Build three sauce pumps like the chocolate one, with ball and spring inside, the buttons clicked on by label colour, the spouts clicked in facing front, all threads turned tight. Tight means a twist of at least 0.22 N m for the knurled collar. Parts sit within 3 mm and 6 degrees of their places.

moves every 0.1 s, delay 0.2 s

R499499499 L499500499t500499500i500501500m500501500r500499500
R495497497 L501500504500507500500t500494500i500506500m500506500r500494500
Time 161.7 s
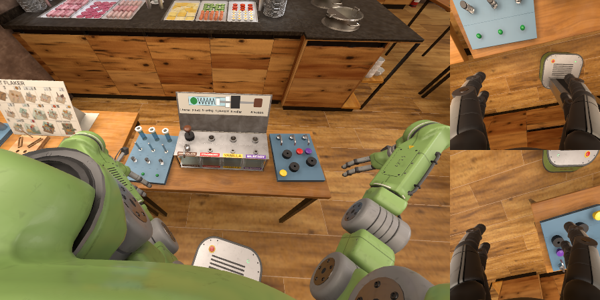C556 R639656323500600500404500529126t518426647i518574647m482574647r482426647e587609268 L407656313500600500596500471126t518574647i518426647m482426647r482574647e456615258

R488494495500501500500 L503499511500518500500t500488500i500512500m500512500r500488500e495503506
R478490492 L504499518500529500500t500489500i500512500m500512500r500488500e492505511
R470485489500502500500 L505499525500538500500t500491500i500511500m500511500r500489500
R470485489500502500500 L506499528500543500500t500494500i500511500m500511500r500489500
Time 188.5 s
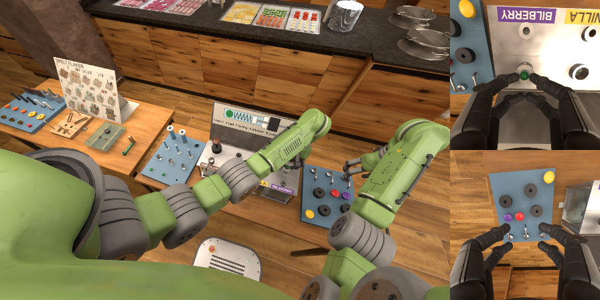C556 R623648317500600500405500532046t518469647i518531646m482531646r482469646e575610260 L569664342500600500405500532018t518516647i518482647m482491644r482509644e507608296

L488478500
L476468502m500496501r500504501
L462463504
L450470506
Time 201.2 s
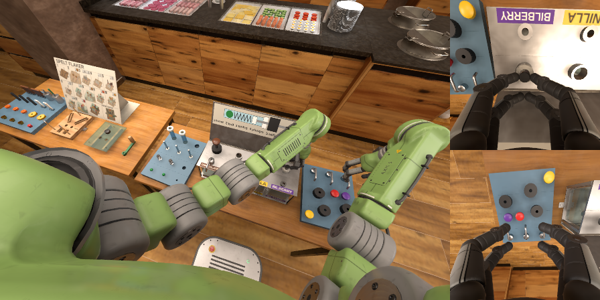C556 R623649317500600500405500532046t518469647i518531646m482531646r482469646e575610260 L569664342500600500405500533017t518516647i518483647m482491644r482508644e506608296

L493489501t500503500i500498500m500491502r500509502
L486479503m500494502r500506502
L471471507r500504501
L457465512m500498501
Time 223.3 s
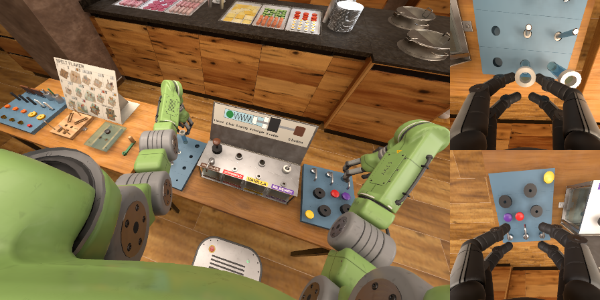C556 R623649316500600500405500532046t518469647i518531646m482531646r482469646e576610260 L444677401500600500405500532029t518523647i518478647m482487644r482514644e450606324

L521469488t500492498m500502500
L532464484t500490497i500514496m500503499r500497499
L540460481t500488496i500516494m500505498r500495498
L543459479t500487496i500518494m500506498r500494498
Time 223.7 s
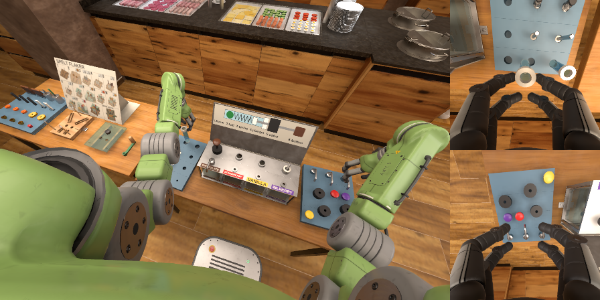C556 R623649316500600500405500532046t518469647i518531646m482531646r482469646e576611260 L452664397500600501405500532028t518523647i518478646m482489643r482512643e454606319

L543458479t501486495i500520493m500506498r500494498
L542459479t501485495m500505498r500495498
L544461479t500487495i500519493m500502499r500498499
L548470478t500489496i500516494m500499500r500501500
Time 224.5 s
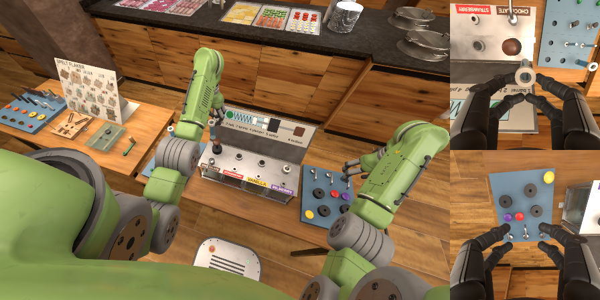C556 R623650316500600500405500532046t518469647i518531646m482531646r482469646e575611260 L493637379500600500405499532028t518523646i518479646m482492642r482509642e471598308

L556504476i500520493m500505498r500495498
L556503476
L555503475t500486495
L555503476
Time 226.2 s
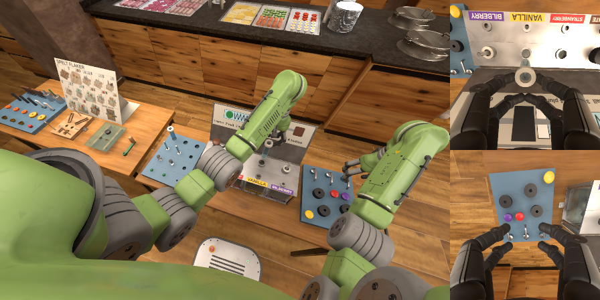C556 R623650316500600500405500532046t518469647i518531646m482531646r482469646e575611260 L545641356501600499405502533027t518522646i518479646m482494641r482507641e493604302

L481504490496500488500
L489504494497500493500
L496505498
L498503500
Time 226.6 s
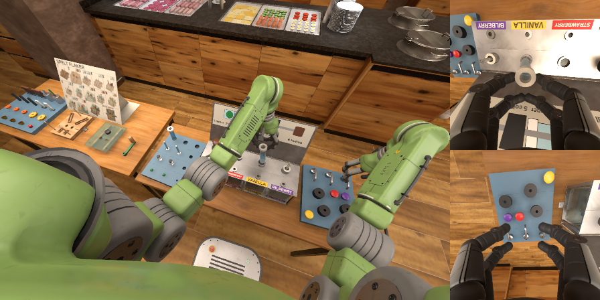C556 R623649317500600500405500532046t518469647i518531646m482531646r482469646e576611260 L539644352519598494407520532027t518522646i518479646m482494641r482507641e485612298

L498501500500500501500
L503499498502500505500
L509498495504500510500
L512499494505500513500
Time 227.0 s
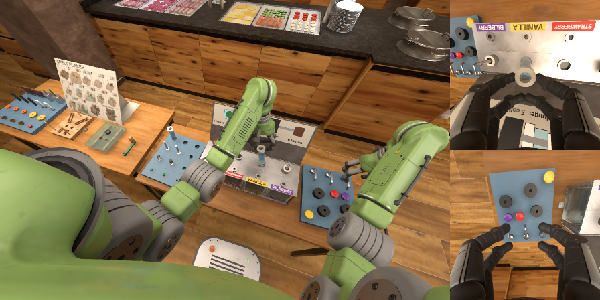C556 R623650317500600500405500532046t518469647i518531646m482531646r482469646e575611260 L538645352518598494407519532027t518522646i518479646m482494641r482507641e485612298

L512502494504500512500
L508511496502500507500i501520493
L502522499501500503500i501520493
L499533500i501520493
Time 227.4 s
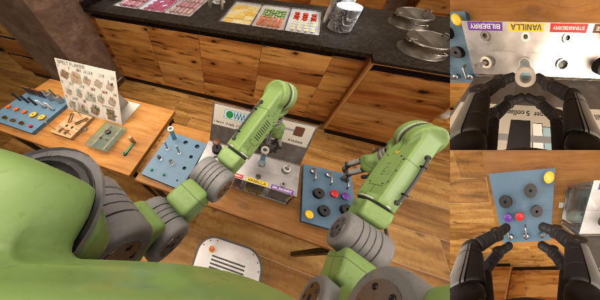C556 R623650317500600500405500532046t518469647i518531646m482531646r482469646e575611260 L543646351501600500405501532027t518522646i518479646m482494641r482507641e492608298

L498540500i501520493
L498538499i501520493
L499531499i501520493
L499519499i502520493
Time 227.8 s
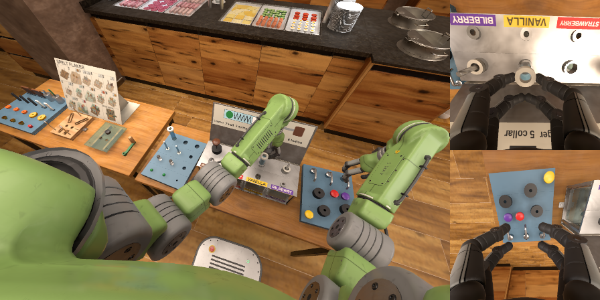C556 R623650317500600500405500532046t518469647i518531646m482531646r482469646e575611260 L544662351499600500405499532027t518522646i518479646m482494641r482507641e492617296

L499509499i502520493
L499503499i502520493
Li502520493
Li502520493
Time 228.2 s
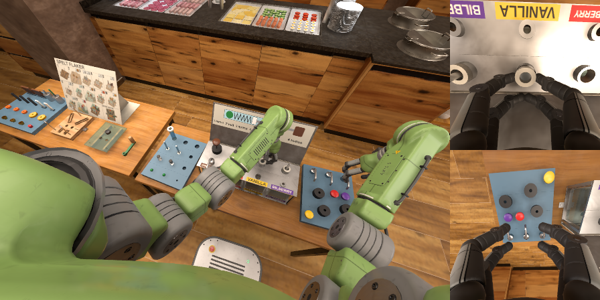C556 R623650317500600500405500532046t518469647i518531646m482531646r482469646e575611260 L544669351499600500405499532027t518522646i518479646m482494641r482507641e491620296

Li502520493
Li502520493
Li502520493
L498499500i502520493
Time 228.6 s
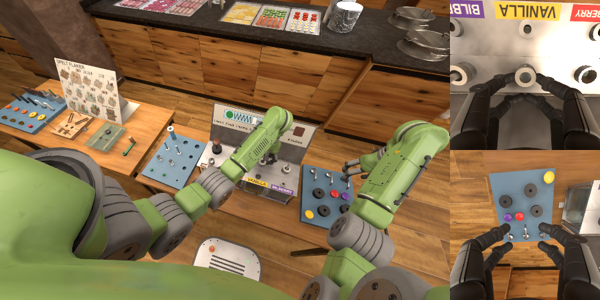C556 R623650317500600500405500532046t518469647i518531646m482531646r482469646e575611260 L544669351500600500405500532027t518522646i518479646m482494641r482507641e491620296

L497499500i502520493
Li502520493
Li502520493
Li502520493
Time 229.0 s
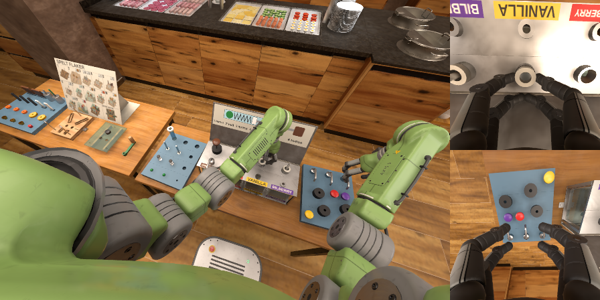C556 R623650317500600500405500532046t518469647i518531646m482531646r482469646e575611260 L543669351500600500405500532027t518522646i518479646m482494641r482507641e491620296

Li502520493
Lt500493498i501510497m500501500r500499500
Lt500499500i500501500m500501500r500499500
Lt500501500i500499500m500499500r500501500
Lt500502500i500499500m500498500r500502500
Lt500502500i500498500m500497500r500503500
Lt500502500i500498500m500497500r500503500
Lt500506500i500494500m500486503r500513503
Lt500504500i500495500m500484504r500515504
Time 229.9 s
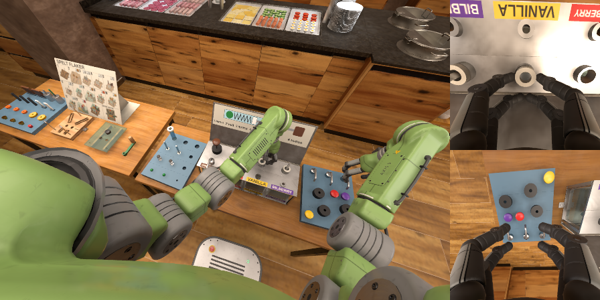C556 R623650317500600500405500532046t518469647i518531646m482531646r482469646e575611260 L543669351500600500405500532034t518526647i518476647m482491642r482510642e491620296

L498493499t500502500m500485504r500515504
L497483499i500499500m500490502r500510502
L489471500r500506501
L476459501r500503501
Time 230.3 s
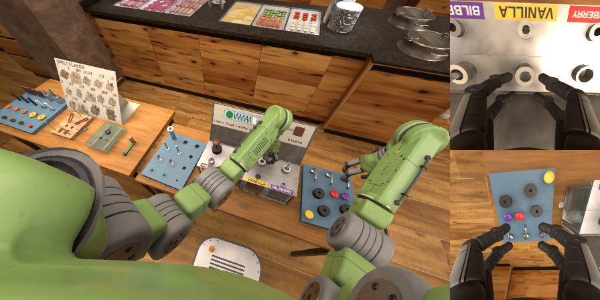C556 R623650317500600500405500532046t518469647i518531646m482531646r482469646e575611260 L543666351500600500405500532042t518529647i518471647m482475646r482526646e491619296

L463458501m500498501
L451465502
L443477503
L439489504
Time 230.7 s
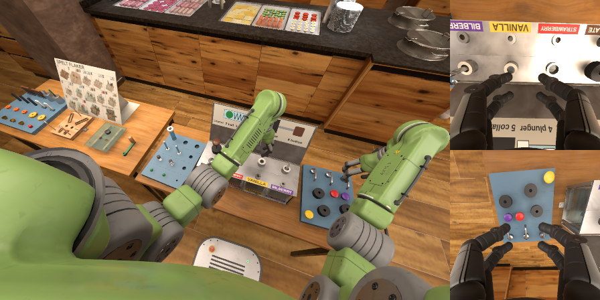C556 R623650317500600500405500532046t518469647i518531646m482531646r482469646e575611260 L528649352500600501405500532042t518529647i518471647m482471647r482529647e483613294

L438497504
L437500504
L437501504
L436502503
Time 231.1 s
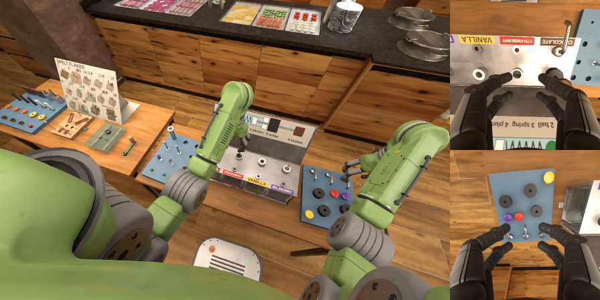C556 R623650317500600500405500532046t518469647i518531646m482531646r482469646e576611260 L503646354501600500405501532042t518529647i518471647m482471647r482529647e470611289

L436505502
L437510501
Re500501501 L440518499e483502488
L443526496e485505487
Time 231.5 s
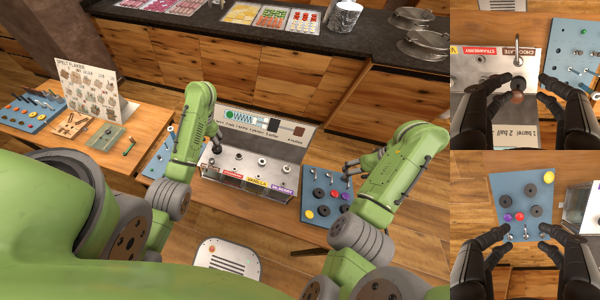C556 R623650317500600500405500532046t518469647i518531646m482531646r482469646e576611260 L475649356501600500405501532042t518529647i518471647m482471647r482529647e460612284

L447533494e487511487
Re500500501 L451538493e490518489
L453541492
L454542492
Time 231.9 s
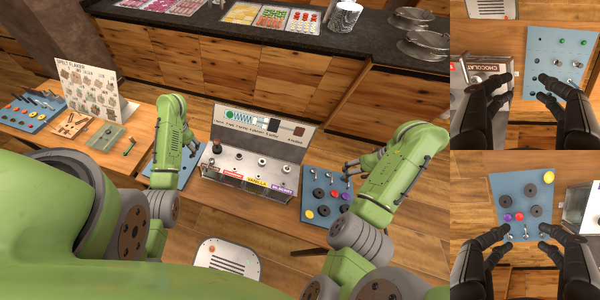C556 R623649317500600500405500532046t518469647i518531646m482531646r482469646e576610261 L452662354500600500405501532042t518529647i518471647m482471647r482529647e455616279

L455542492
L456542492
L461537492
L470528494
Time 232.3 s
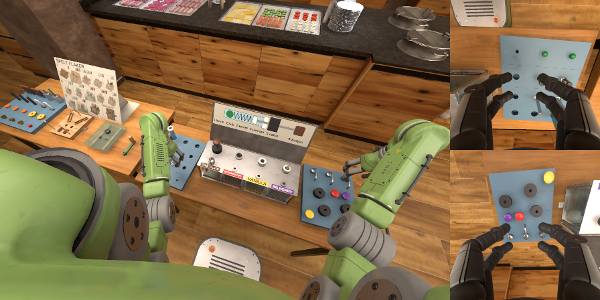C556 R623649317500600500405500532046t518469647i518531646m482531646r482469646e576610261 L433680351501600500405501532042t518529647i518471647m482471647r482529647e451623276

L480519496
L489510497
L495503498
hold
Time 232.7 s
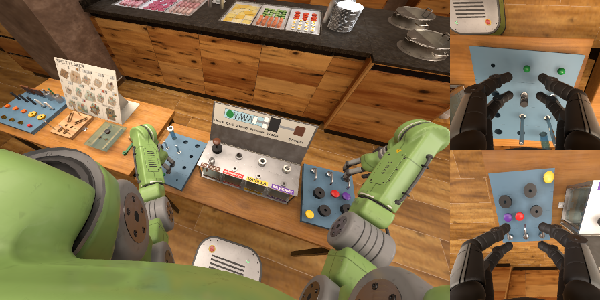C556 R623649317500600500405500532046t518469647i518531646m482531646r482469646e576610261 L423689349500600500405500532042t518529647i518471647m482471647r482529647e449626276

L500500499
hold
hold
hold
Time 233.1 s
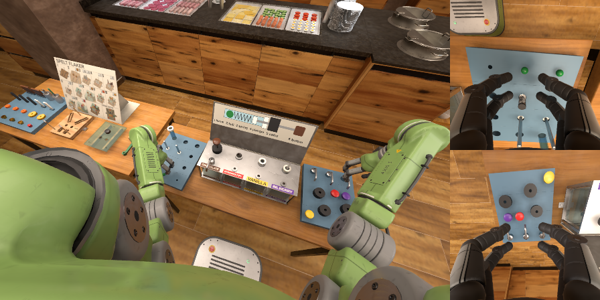C556 R623649317500600500405500532046t518469647i518531646m482531646r482469646e576610261 L423690349500600500405500532042t518529647i518471647m482471647r482529647e449626276

hold
hold
L501500499
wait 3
L499507499
L499514499
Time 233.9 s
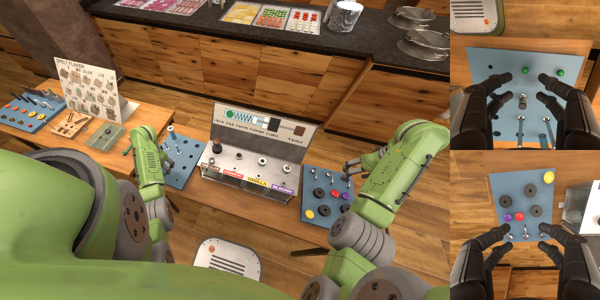C556 R623649317500600500405500532046t518469647i518531646m482531646r482469646e576610261 L423690349500600500405500532042t518529647i518471647m482471647r482529647e449627276

L499516499
L500516499
L500511499
L500506499
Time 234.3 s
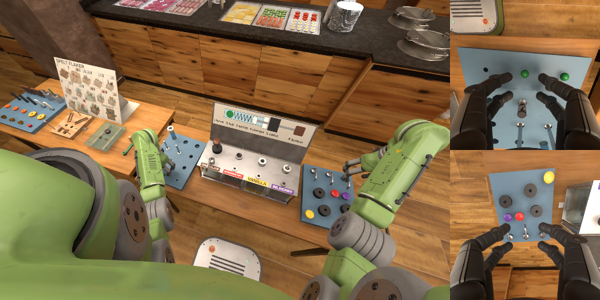C556 R623649317500600500405500532046t518469647i518531646m482531646r482469646e576610261 L423697349500600500405500532042t518529647i518471647m482471647r482529647e449629277

hold
hold
hold
Lt500497500i500503500m500503500r500497500
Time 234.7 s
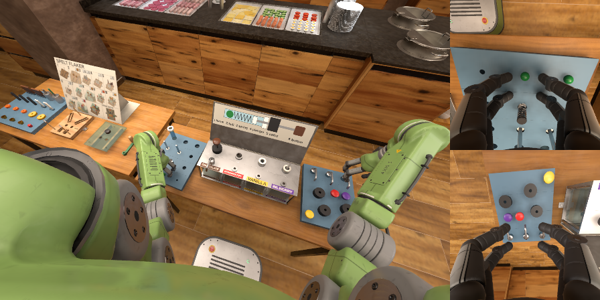C556 R623649317500600500405500532046t518469647i518531646m482531646r482469646e576610261 L423698349500600500405500532042t518529647i518471647m482471647r482529647e449629277

L499501500t500491500i500509500m500509500r500491500
Lt500488500i500512500m500512500r500488500
L499501499t500488500i500512500m500512500r500488500
Lt500492500i500509500m500509500
Lt500496498i500506498m500506498r500494498
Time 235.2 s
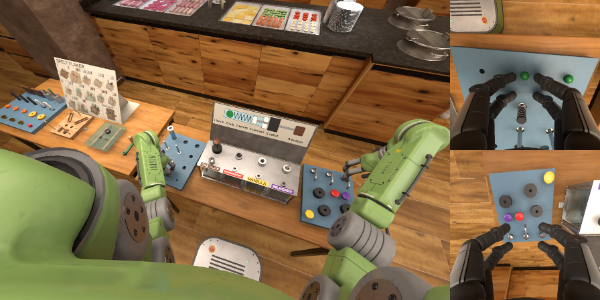C556 R623649317500600500405500532046t518469647i518531646m482531646r482469646e576610261 L423698349500600500405500532020t518518647i518481647m482481647r482519647e449629277

Lt500491497i500512496m500512496r500488496
Lt500488495i500517493m500516493r500483493
Lr500486495
hold
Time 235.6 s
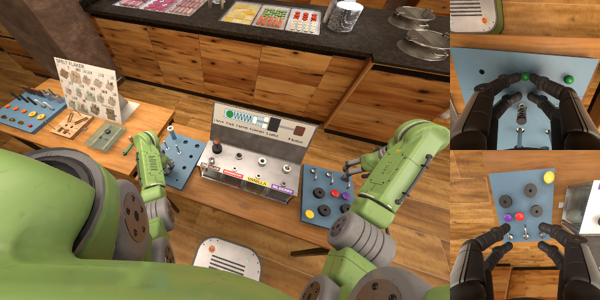C556 R623649317500600500405500532046t518469647i518531646m482531646r482469646e576610261 L423698349500600500405500532010t518513646i518486646m482493643r482507643e449629277

Lt500491497i500514495m500506498r500494498
L500498499t500492497i500512495m500505498r500496498
L503490500t500495499i500507498m500500501r500501501
L509480501t500496498m500499500
L522469502r500501500
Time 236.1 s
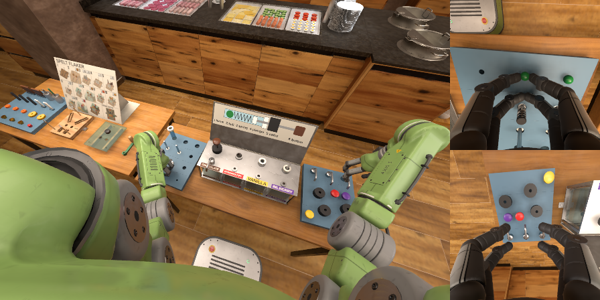C556 R623649317500600500405500532046t518469647i518531646m482531646r482469646e576610261 L423697349500600500405500532010t518513646i518486646m482493643r482506644e449629276

L534460504t500495497m500501499r500499499
L541456506t500493498i500509497m500503499r500497499
L542455506t500492497i500511496m500505498r500496498
L542455506t500491497i500513495m500506498r500494498
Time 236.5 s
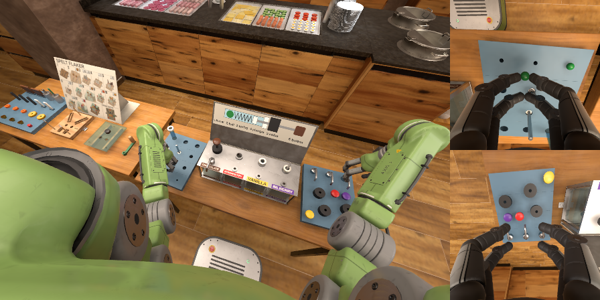C556 R623649317500600500405500532046t518469647i518531646m482531646r482469646e576610261 L434683351499600500405499532011t518513646i518486646m482492644r482507644e452625276

L542454507t500490496i500515494m500507497r500493497
L543454506t500489495i500516493m500508496r500492496
L543456506
L547461504
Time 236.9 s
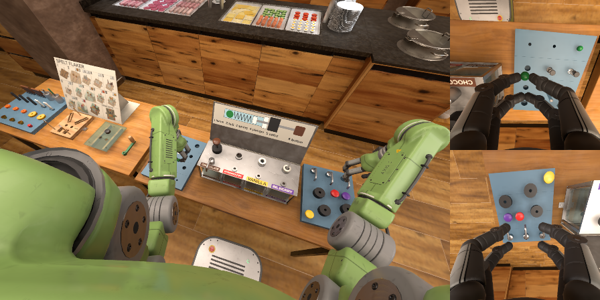C556 R623649317500600500405500532046t518469647i518531646m482531646r482469646e576610261 L453663354499600501405499532010t518513646i518486646m482494643r482506644e456617279

L552468502t500490496
L557479500
L559490498t500492497i500513495m500505498r500495498
L560499496t500490496i500515494m500507497r500493497
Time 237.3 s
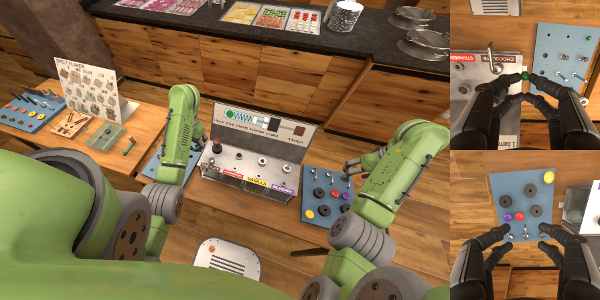C556 R623649317500600500405500532046t518469647i518531646m482531646r482469646e576610261 L475648356499600500405499532010t518512646i518486646m482494643r482506643e462609284

L560505495i500516494e521498509
L560510494e522496507
Re501499501 L559514494e524503509
L558518495
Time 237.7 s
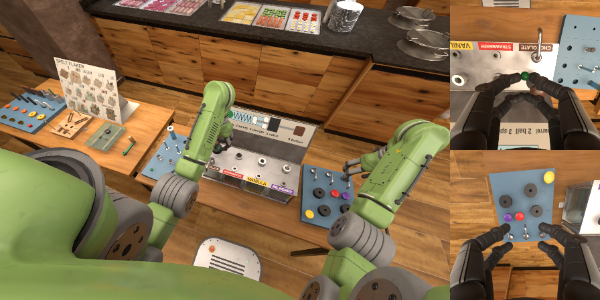C556 R623649317500600500405500532046t518469647i518531646m482531646r482469646e575610260 L501649354499600500405499532010t518513646i518487646m482494643r482506644e471609288

L558519496
L557518496
L553518495
L540517496
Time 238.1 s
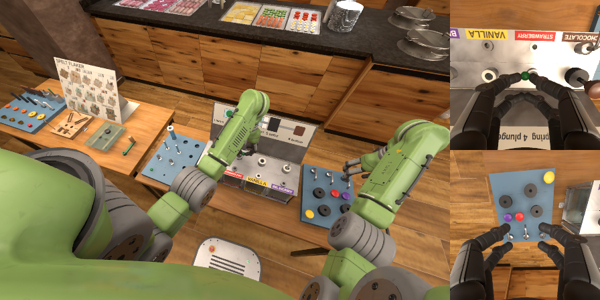C556 R623649317500600500405500532046t518469647i518531646m482531646r482469646e575610260 L527656352498600499405499532010t518513646i518487646m482494643r482506644e484611294

L526515497
L511512499
L501508500
Lt500491496i500513494m500505498r500495497
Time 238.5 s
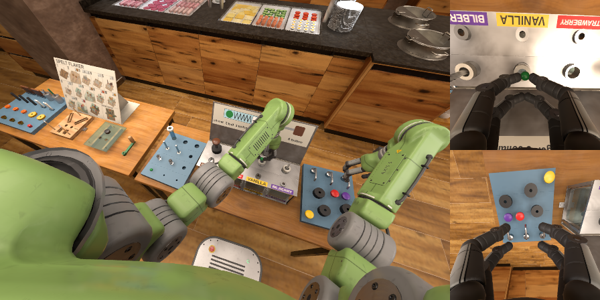C556 R623649316500600500405500532046t518469647i518531646m482531646r482469646e575610260 L543663350499600500405499532010t518513646i518487646m482494643r482506644e491613296

L498501500t500494498i500508497m500501500r500499500
Lt500496499i500506498m500499501r500501501
Lt500496498r500501500
Lt500495498
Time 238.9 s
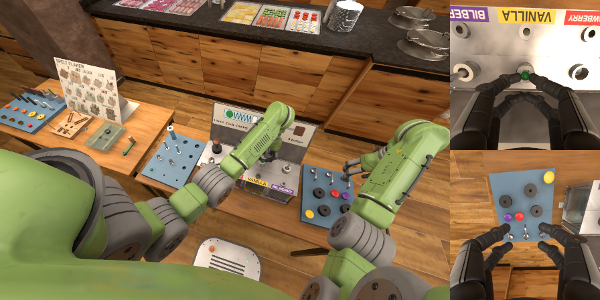C556 R623649317500600500405500532046t518469647i518531646m482531646r482469646e575610260 L544665351499600500405500532011t518513646i518486646m482493644r482507644e491614296

hold
L498499499
L497499499
hold
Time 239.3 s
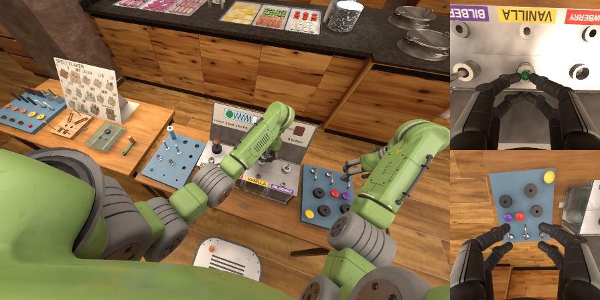C556 R623649317500600500405500532046t518469647i518531646m482531646r482469646e575610260 L543664351500600500405500532011t518513646i518486646m482493644r482508644e490614296

hold
hold
Lt500497499i500503499
Lt500501500i500501500
Li500499500m500499500r500501500
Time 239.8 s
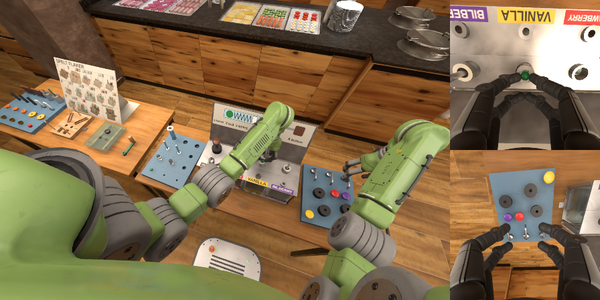C556 R623649317500600500405500532046t518469647i518531646m482531646r482469646e575610260 L543664351500600500405500532011t518513646i518486647m482493644r482508644e490614295

Lt500502500i500498500m500498500r500502500
Lt500502500i500497500m500497500r500503500
Lt500503500i500497500m500496500r500504500
Lt500506500i500494500m500490501r500509501
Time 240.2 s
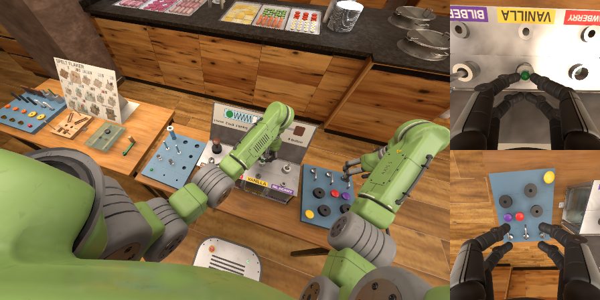C556 R623649317500600500405500532046t518469647i518531646m482531646r482469646e575610260 L543664351500600500405500532016t518516647i518484647m482491644r482509644e490614295

L498498499m500490502r500510502
L493490499m500491502r500509502
L485481499
Re501501501 L471472499r500503501e484488495
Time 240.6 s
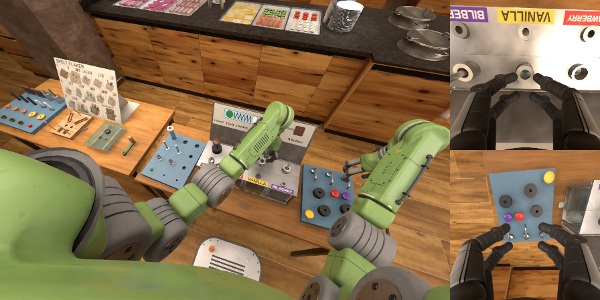C556 R623649317500600500405500532046t518469647i518531646m482531646r482469646e575610260 L542663351500600500405500532027t518521647i518479647m482481646r482519645e490613295

L458466498m500498500
L450464498
L446468498
L443476499
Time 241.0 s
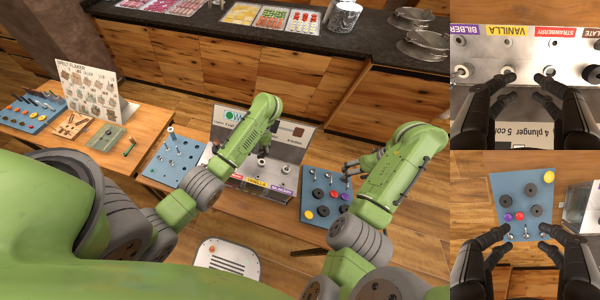C556 R623651317500600500405500532046t518469647i518531646m482531646r482469646e575612260 L526651350500600501405500532027t518522647i518478647m482478646r482521646e480610291

L440486499
L438499498
L438511498e476510484
Re501500501 L441521498e479518485
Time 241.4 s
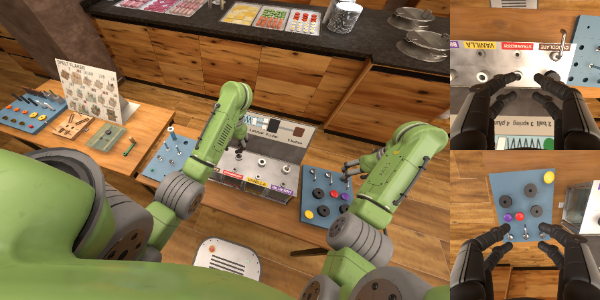C556 R623650317500600500405500532046t518469647i518531646m482531646r482469646e575611260 L501645350501600500405501532027t518522647i518478647m482478646r482521646e468607284

L443528499
L444532501
L446533503
L447533508
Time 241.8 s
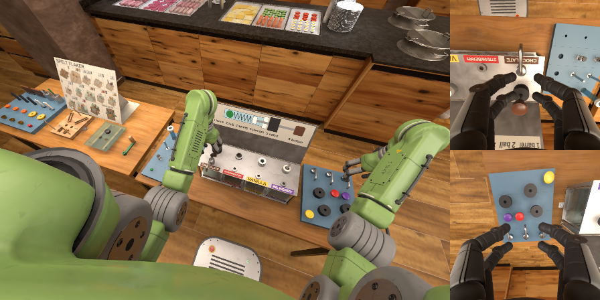C556 R623649317500600500405500532046t518469647i518531646m482531646r482469646e576610261 L476654350501600500405501532027t518522647i518478647m482478646r482521646e460614278

L448533512
L449533516
L450533519
L451532521
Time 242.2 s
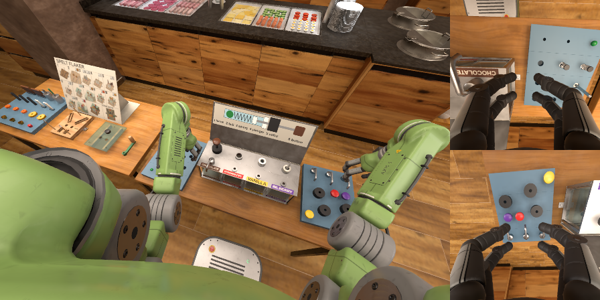C556 R623649317500600500405500532046t518469647i518531646m482531646r482469646e576610261 L454669355500600499405501533027t518522647i518478647m482478646r482521646e455620280

L453530521
L462524517
L472518512
L483510507
